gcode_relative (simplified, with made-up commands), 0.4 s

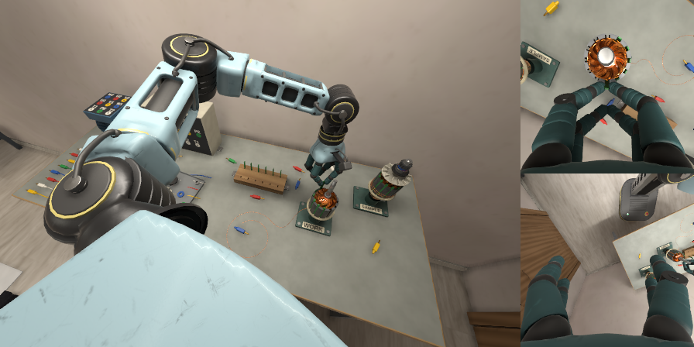R 273 -388 589, 0 0 -100, 0 100 0, 112, tips 19 -66 131, 19 66 131, -19 66 131, -19 -66 131. L 467 134 184, -8 -14 -99, -82 57 -1, 2, tips 19 8 132, 19 -10 132, -19 -5 130, -19 6 130. Base. Head 42 54. Camera 107 48 647, 43 39 -81, 67 -74 0

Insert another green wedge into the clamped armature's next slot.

T2 G91 G1 X-0.4 Y0.1 Z-9.3 A0.0 B0.0 C0.0 S0.0
